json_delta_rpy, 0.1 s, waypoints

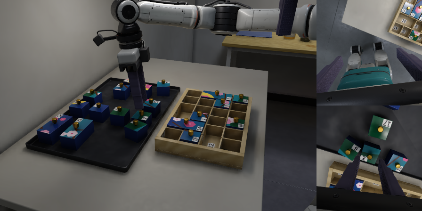R 529 -408 94, -12 5 -99, -33 -94 0, 44. L 301 -53 362, 0 0 -100, 0 -100 0, 128. Base. Camera 614 337 484, -16 -86 -48, -98 18 -1

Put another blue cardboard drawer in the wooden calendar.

{"right": {"position": {"x": 0.1, "y": -0.3, "z": -1.5}, "rotation": {"roll": -0.2, "pitch": -0.3, "yaw": 0.7}}, "left": {"position": {"x": -0.1, "y": 0.0, "z": 0.0}}}
